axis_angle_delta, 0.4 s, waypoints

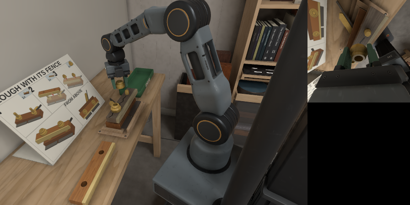R 510 -31 172, 0 0 -100, -57 -82 0, 42. Base. Camera -30 461 580, 47 -66 -59, -82 -57 -2

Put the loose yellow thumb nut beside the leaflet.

position: 0.1 11.9 0.5; rotation: -0.01 0.00 -1.00 44.9; gripper: 3.0
base: 0.0 0.0 0.0
